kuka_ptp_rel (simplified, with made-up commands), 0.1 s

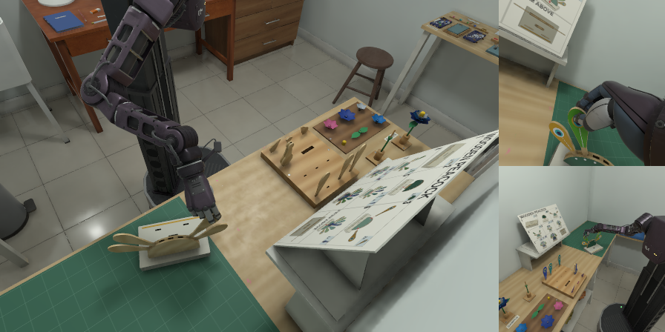R joints -38 44 45 101 23 -52 58, 285 -614 151, 27 -12 -95, 39 -89 23, 0, tips 13 34 103, 20 45 105, 5 44 105, -9 36 47, -18 35 43. Torso joints 792. Base. Camera 370 -958 791, -2 63 -78, 99 13 8

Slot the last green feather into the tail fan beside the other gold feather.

PTP_REL {A1 -0.01, A2 -0.16, A3 -0.06, A4 -0.29, A5 -0.02, A6 0.39, A7 -0.14}
GRIP(0.4)
